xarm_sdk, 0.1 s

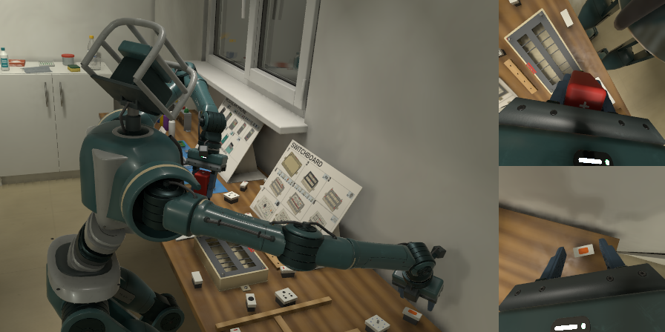R 667 -438 71, 47 24 -85, 46 -89 0, 62. L 237 46 206, -19 -17 -97, -70 71 1, 42. Base. Camera -194 -1115 814, 41 83 -38, 91 -41 9
right.set_servo_cartesian([666.6, -437.8, 70.7, 179.9, -31.6, 27.3])
right.set_gripper_position(482)
left.set_servo_cartesian([236.6, 46.2, 205.8, 179.5, -14.6, -135.3])
left.set_gripper_position(323)
base.move(0.0, 0.0, 0.0)

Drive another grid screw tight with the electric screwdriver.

right.set_servo_cartesian([667.0, -437.9, 70.3, 179.9, -31.5, 27.3])
left.set_servo_cartesian([236.2, 47.0, 198.1, 179.8, -14.8, -135.5])
left.set_gripper_position(193)
base.move(0.1, 0.0, 0.0)
